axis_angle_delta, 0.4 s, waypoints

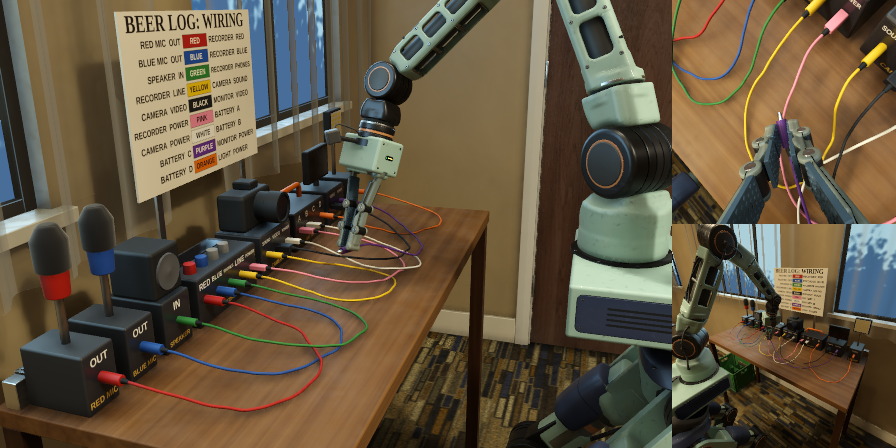R 477 12 94, 17 31 -94, 87 -50 -1, 11. Base. Camera 87 1077 480, 35 -89 -30, -93 -35 -3

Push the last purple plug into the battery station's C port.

position: 7.4 -7.3 0.4; rotation: -0.02 -0.01 -1.00 28.1; gripper: 0.0
